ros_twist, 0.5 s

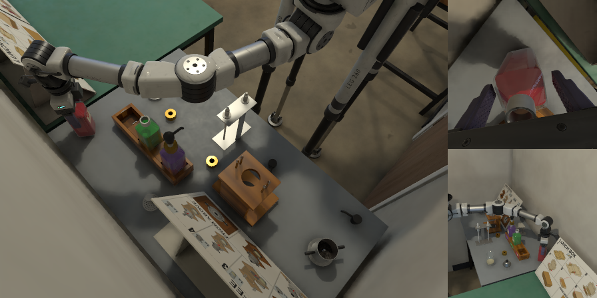R 815 -366 100, 1 1 -100, -55 -83 -1, 80. Base. Camera 908 269 899, -36 -27 -89, -69 72 6

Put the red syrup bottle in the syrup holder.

twist: {linear: {x: 0.000, y: 0.000, z: -0.025}, angular: {x: 0.00, y: 0.00, z: 0.00}}
gripper: {position: 0.040}
cmd_vel: {linear: {x: 0.000, y: 0.000}, angular: {z: 0.000}}
